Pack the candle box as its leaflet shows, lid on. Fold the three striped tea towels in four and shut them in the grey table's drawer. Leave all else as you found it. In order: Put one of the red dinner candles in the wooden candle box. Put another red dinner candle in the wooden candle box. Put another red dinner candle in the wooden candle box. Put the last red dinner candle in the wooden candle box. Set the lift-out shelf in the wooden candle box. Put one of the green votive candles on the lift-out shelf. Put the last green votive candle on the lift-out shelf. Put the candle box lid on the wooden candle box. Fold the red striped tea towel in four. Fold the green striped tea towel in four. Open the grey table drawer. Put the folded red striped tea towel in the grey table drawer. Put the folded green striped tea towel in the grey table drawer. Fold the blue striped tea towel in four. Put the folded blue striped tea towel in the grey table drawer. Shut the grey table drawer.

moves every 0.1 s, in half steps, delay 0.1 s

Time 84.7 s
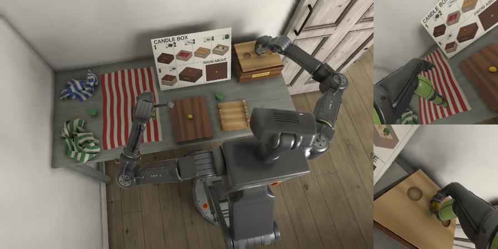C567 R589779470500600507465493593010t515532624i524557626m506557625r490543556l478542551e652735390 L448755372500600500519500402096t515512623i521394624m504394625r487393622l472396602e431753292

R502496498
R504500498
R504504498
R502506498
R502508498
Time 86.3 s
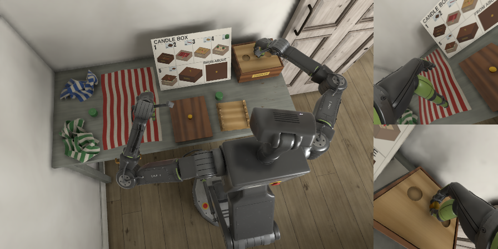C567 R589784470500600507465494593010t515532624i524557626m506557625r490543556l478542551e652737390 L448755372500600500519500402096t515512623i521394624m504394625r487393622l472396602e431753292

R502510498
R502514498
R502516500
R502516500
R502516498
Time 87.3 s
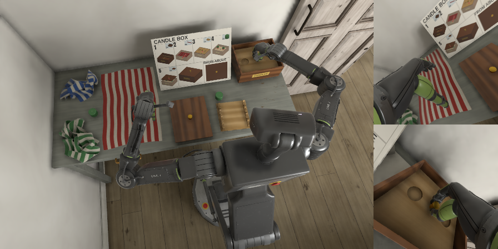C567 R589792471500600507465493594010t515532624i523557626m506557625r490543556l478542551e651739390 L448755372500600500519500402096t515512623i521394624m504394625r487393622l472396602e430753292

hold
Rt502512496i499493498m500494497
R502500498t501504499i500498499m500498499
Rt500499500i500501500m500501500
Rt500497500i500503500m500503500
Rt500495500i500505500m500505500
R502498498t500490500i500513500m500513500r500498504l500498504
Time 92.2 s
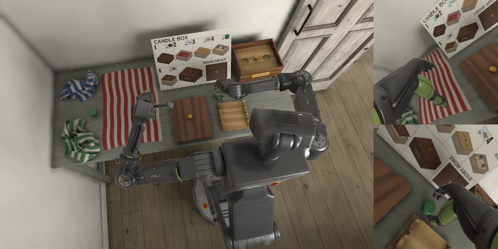C567 R534799415500600501467499594054t515513624i524582626m507581625r490540566l479539560e620744398 L448755372500600500519500402096t515512623i521394624m504394625r487393622l472396602e430753292

R504532500t500501500m500499500
R502522498
R502512498502500502500
hold
R502500500
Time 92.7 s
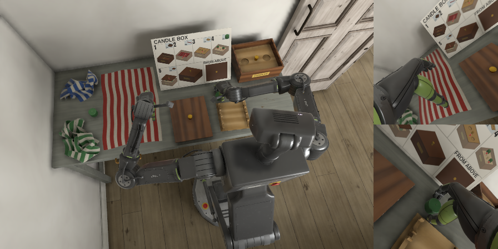C567 R534804415499600503467497594052t515513624i524581626m506580625r490540566l479539560e620747398 L448755372500600500519500402096t515512623i521394624m504394625r487393622l472396602e430753292

hold
Rt500505500i500495500m500495500
hold
Ri500494500m500495500
Rt500504500i500493500m500495500
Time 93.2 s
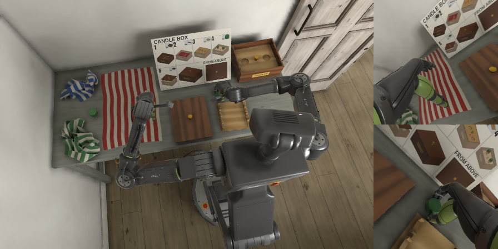C567 R534804416499600503467497594043t515517624i524576626m506575625r490540566l479539560e620747398 L448755372500600500519500402096t515512623i521394624m504394625r487393622l472396602e430753292

Ri500493500m500495500
Rt500499500i500496500m500495500
Rt500503499i499497499m500499499
Rt501510499i499496499m500497499r500500498l500500498
Rt501517497i499494498m500496498r500500497l501500497
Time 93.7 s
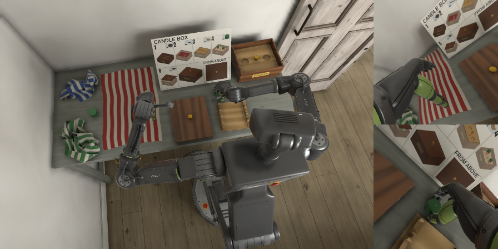C567 R534804416499600503467497594039t515518624i524571626m506572625r490540565l479539559e620747398 L448755372500600500519500402096t515512623i521394624m504394625r487393622l472396602e430753292

Ri499493498m500495498
Rt501515497i499491498m500493498r500500497l501501497
Rr500500497
Rl500500498
Rr500500497l500500498
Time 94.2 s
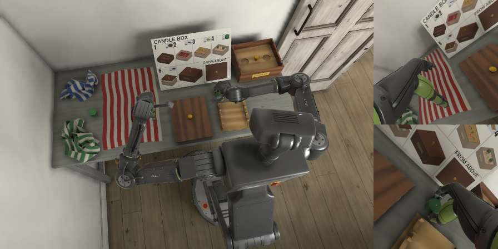C567 R534804416499600503467497594037t515519624i524571625m507572625r490540560l479540554e620747398 L448755372500600500519500402096t515512623i521394624m504394625r487393622l472396602e430753292

hold
Rr500501497l500501498
hold
R504494498
R504486498r499501499l500501499
R504470500
R506454499
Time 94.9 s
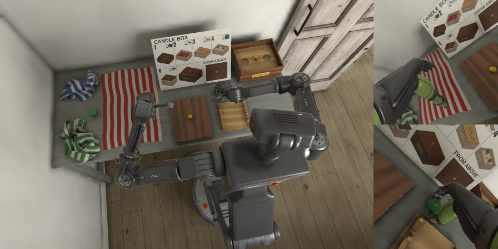C567 R534803415499600503467497594037t515519624i524571625m507572625r490541557l478541552e620745398 L448755372500600500519500402096t515512623i521394624m504394625r487393622l472396602e430753292

R508442501r500501499l500501499
R512434503
R523436506
R533448510
R548460519
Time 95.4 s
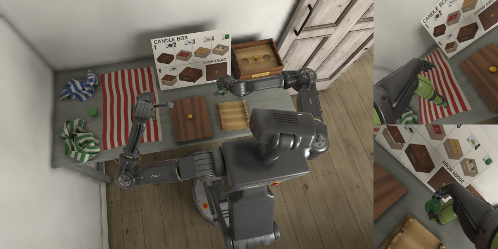C567 R538787417499600503467497594037t515519624i524571625m507572625r490542556l478542551e626736398 L448755372500600500519500402096t515512623i521394624m504394625r487393622l472396602e430753292

R559470524
R565476527
R567478527
R567480527
R567480527
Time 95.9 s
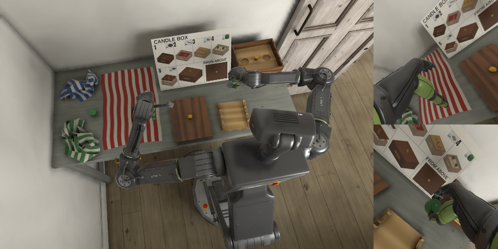C567 R555780424499600503467497594037t515519624i524571625m507572625r490542556l478542551e643733394 L448755372500600500519500402096t515512623i521394624m504394625r487393622l472396602e430753292

R568478529
R568478529
R567480527
R567480527
R564480531
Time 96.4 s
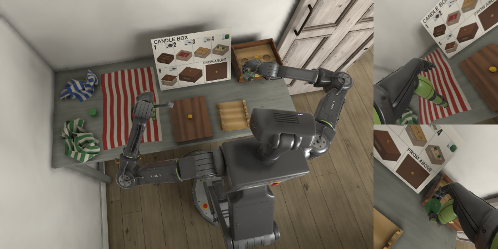C567 R573775432499600503467497594037t515519624i524571625m507572625r490542556l478542551e658731386 L448755372500600500519500402096t515512623i521394624m504394625r487393622l472396602e430753292

R560484536
R555490544t502515497m499493498r500501500
R548496553
R543500558
R539502560
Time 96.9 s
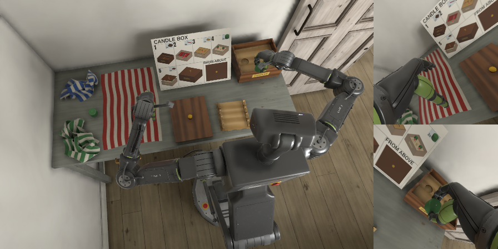C567 R588772445499600503467497594037t515519624i524571625m506572625r490543556l478542551e664731382 L448755372500600500519500402096t515512623i521394624m504394625r487393622l472396602e430753292

R539502560
R539502560
R539504560
R539504560
R536510556
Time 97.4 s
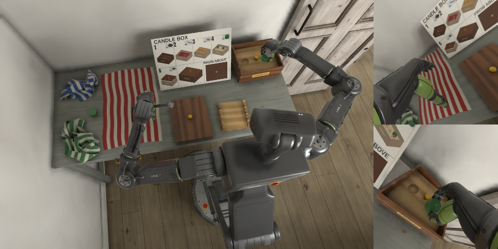C567 R598774462499600502467497594037t515519624i524571625m506572625r490543556l478542551e661732384 L448755372500600500519500402096t515512623i521394624m504394625r487393622l472396602e430753292

R532522549
R524534536
R517542524
R512538515
R509526507
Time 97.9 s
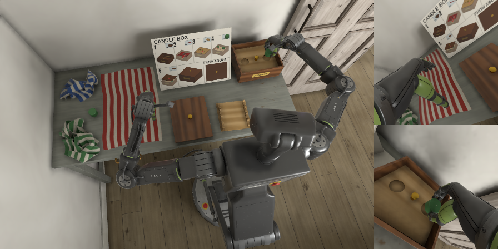C567 R605783473499600502467497594037t515519624i524571625m506572625r490543556l478542551e658736386 L448755372500600500519500402096t515512623i521394624m504394625r487393622l472396602e430753292

R504512502
hold
hold
hold
R502500498
R500502498
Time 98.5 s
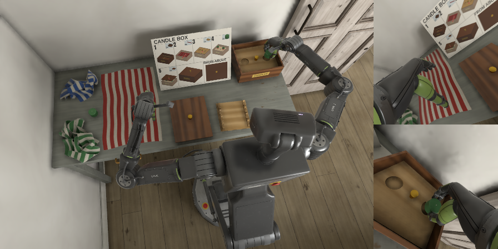C567 R606785474499600503467497594037t515519624i524571625m506572625r490543556l478542551e657737386 L448755372500600500519500402096t515512623i521394624m504394625r487393622l472396602e430753292

R500508498
R500512498
R500516498
R500516498
R500516496
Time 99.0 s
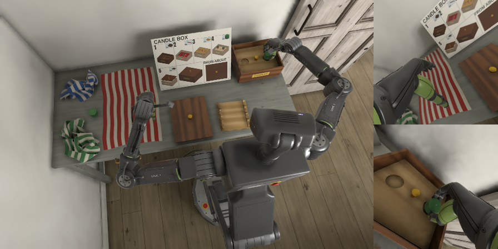C567 R605789474499600503467497594037t515519624i524571625m506572625r490543556l478542551e657739386 L448755372500600500519500402096t515512623i521394624m504394625r487393622l472396602e430753292

R500514498
R502508498
R502502498
R502500498
hold
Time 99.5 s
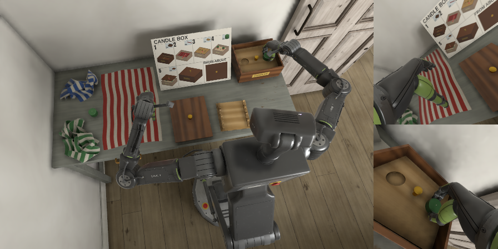C567 R605792474499600503467497594037t515519624i524571625m506572625r490543556l478542551e657740386 L448755372500600500519500402096t515512623i521394624m504394625r487393622l472396602e430753292

hold
L506498499
R500500498t500511498i499493499m500495499 L512500501t500499500r500502500l500501501
Rt500504500i500498500m500498500 L521500504498502500500t500495502i500503501m500502500
R502500498t500499500i500501500m500501500 L527500507t500498501m500503500r500503500l500502501
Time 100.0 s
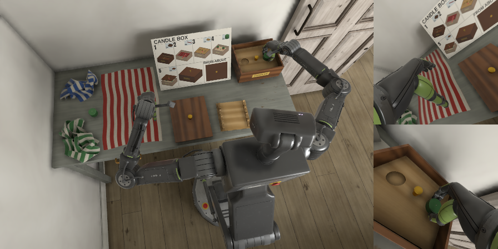C567 R605792474499600503467497594038t515519624i524572626m506572625r490543556l478542551e657740386 L451755373500600499519499402096t515510624i521395624m504394625r487395622l472397603e430751293

Rt501497500i500503500m500503500 L533502510496502500500
R502498498t501495500i500505500m500505500 L540502512496502498500t500499500i500502500m500501500r500503500l500502501
R502490498t500492500i500510500m500509500r500498503l501498502 L540502512498502498500t500494501i500503501m500501500e493370473
R502480500t500498500i500504500m500504500r500498506l501497504 L537502510498500498500t500497500i500503500m500504500r500503500l500499500e508336467
R502460498t500498500i500504500m500504500r500499504l500499504 L537502508496500498500t500496501m500501500l500501501e519354490
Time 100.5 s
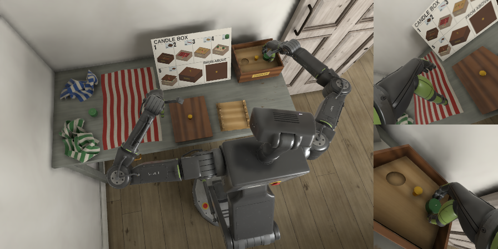C567 R605791474499600503467497594053t515512624i524580626m506580625r490541559l479540553e657739386 L460757376499600496518496402091t515505625i521400626m504398625r488399622l472398604e429721287

R502444498i500502500r500500502l500499503 L542504511498502498500t500499500m500502500r500502500l500499500e520400516
R500430496r500500502 L542504513498502498500t500495501i500501500m500501500r500502500l500503502
R497426490l500500502 L540504514498502498500t500500499m500502500r500502500
R491436473496502498500r500500502l500500502 L540504512498502498500t500497500i500503500r500503500l500503502
R485450451490502497500r500500502 L540502512496502498500t500488501i500508501m500504500r500504500l500503502
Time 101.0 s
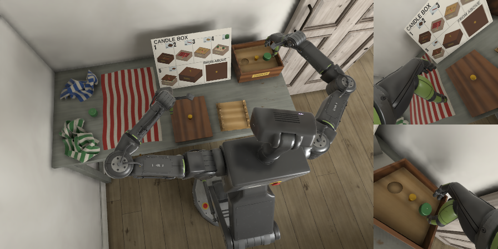C567 R604774471499600502467498595055t515512624i524582626m506582625r490541563l478540557e658732386 L471758380500600492516492402086t515502625i521403626m504400625r488402622l472401605e434699294

R479464436487502495500r500500502l501500502 L540502512496504498500t500499500i500503500m500505500
R474472428485502496500r500500502e511474491 L540504512t500492500i500503500m500503500r500503500l500503501
R471478423485504496500 L540504512498502498500t500504499i500499499m500502500l501500500
R471478423485504496500r500499501l500499501 L540502512496502498500t500497500i500501500m500502500r500503500l500502501
R471480421485502496500r500499501 L540504512496502498500t500503499i500501500
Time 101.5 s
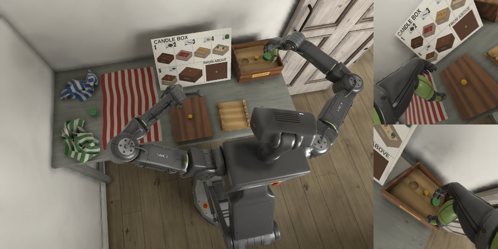C567 R597766451503599489470511595055t515512624i524582626m506582625r490541565l479539559e661726384 L482760384501599488513488402075t515496625i521407626m504405625r488407621l472404607e441687306

R471480423485502496500 L540504512498502498500t500496500i500503500r500503500l500504502
R471484421487502495500 L540504512498502498500t500500499i500501500m500502500l500502501
R469488421 L540502512496502498500t500494500i500502500m500503500r500503500l500503501
R467494421496500500500 L537502510496502498500t499500500
R467498419 L539504510496502500500t500497500m500501500r500504500l500503501e518496538
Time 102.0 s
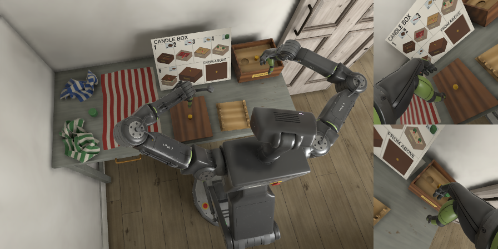C567 R589763429506598482472519594055t515512624i524582626m506582625r490540566l478539560e662723383 L493761387501599484511484402068t515492624i521410626m504409625r488411621l472410609e448681317

R467498419e498490500 L540504512498502500500t500488499i500506500m500504500e511508541
R467496419 L538504512498502498500t500498500i500504500m500505500r500503500l501503500e507512542
R470496427 L533502510496502498500i500503500m500505500e504512540
R473498437 L529504509t500502500m500501500l500501500e504516536
R481498454 L523502507e501516526
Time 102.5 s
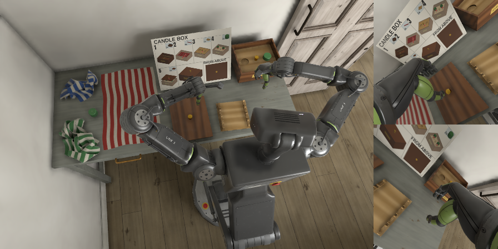C567 R580763409505598481472519594055t515512624i524582626m506582625r490540566l478539560e661721383 L503763391501598481509481402060t515489624i521415626m504414625r488414621l473413609e450684328

R488498469 L514500502500502500500t500501500i500501500m500501500e498514516
R494498485 L508498499m500502500r500501500
R497498494
hold
Lt500501500m500501500
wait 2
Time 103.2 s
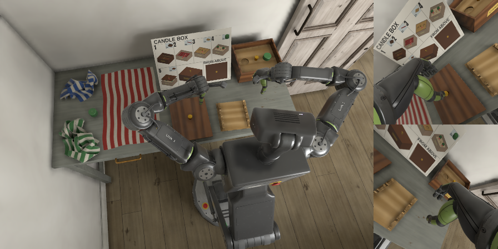C567 R579763405505598481472520594055t515512624i524582626m506582625r490540566l478539560e660720384 L505763392501598481508481402060t515491624i521415626m504416625r488415621l472413609e450685330

hold
R498498498 L500496496
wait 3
E505500
E523501
E553502
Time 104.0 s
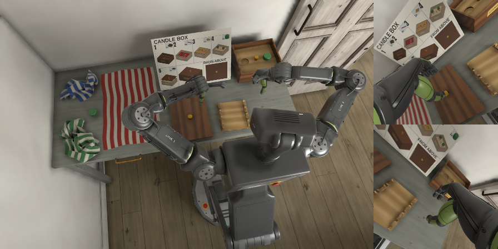C567 R578763405505598481472520594055t515512624i524582626m506582625r490540566l478539560e659720384 L505763391501598481508481402060t515491624i521415626m504416625r488415621l472413609e450685330

E586504
E615505
E635506
E641506
E636506
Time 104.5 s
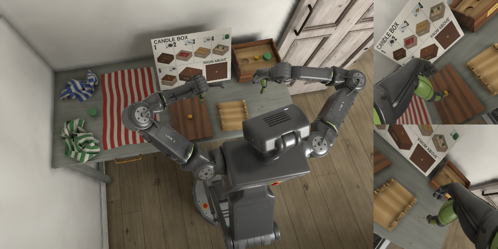C567 R578763405505598481472520594055t515512624i524582626m506582625r490540566l478539560e659720384 L505763391501598481508481402060t515491624i521415626m504416625r488415621l472413609e450685330

E617506
E588504
E552503
hold
hold
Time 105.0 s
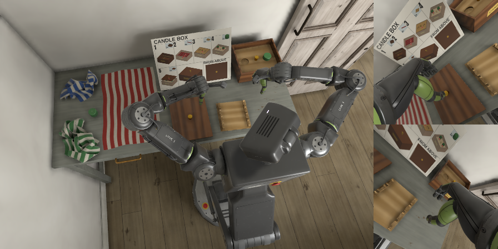C567 R578763405505598481472520594055t515512624i524582626m506582625r490540566l478539560e659720384 L505763391501598481508481402060t515491624i521415626m504416625r488415621l472413609e450685330

hold
hold
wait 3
B500507500
B500518500
L493498497499500498500 B500530500
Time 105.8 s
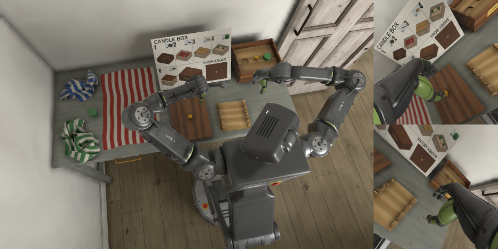C567 R578763405505598481472520594055t515512624i524582626m506582625r490540566l478539560e656720384 L504762391501598481508481402060t515491624i521415626m504416625r488415621l472413609e447685329

B500541501
B500550501
B500555500
B500556500
R506500498 B500555501
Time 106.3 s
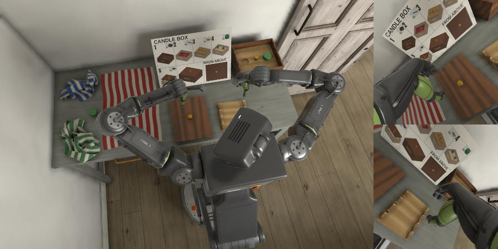C567 R551763400506598481472520594055t515512624i524582626m506582625r490540566l478539560e629720379 L477763386502598480508480402060t515491624i521415626m504416625r488415621l472413609e420685324

B500551501
B500544500
B500535500
B500524500
B500512500
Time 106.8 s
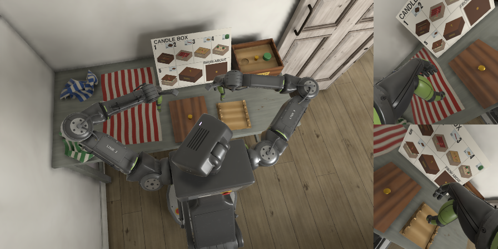C567 R526763395506598481472520594055t515512624i524582626m506582625r490540566l478539560e608720374 L453763381502598480508480402060t515491624i521415626m504416625r488415621l472413609e398685320

hold
hold
hold
hold
hold
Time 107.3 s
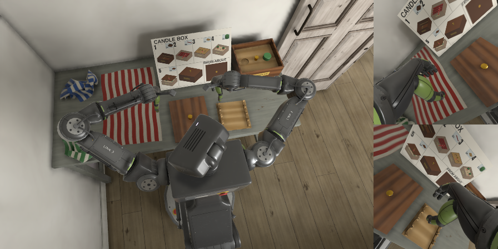C567 R526763395505598481472520594055t515512624i524582626m506582625r490540566l478539560e607720374 L453762381502598480508480402060t515491624i521415626m504416625r488415621l472413609e397685319

hold
hold
hold
hold
Lt500501500i500498500
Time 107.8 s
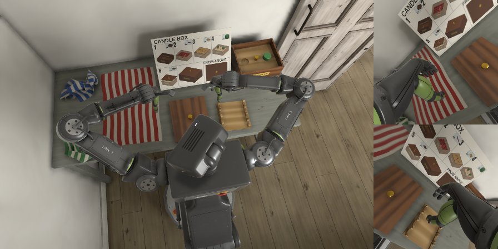C567 R525763395505598481472520594055t515512624i524582626m506582625r490540566l478539560e606720374 L452763381502598480508480402060t515491624i521415626m504416625r488415621l472413609e397685319

Lt500507501i501492501m500495501r500509498l501503500
Lt500514501i502486501m501488501r500528486l503524498
Lt500518499i502486500m502482500r502542464l506545481
Lt500514497i502488497m502484499r502533452l506541461
Lm501490499r502515462l501523457
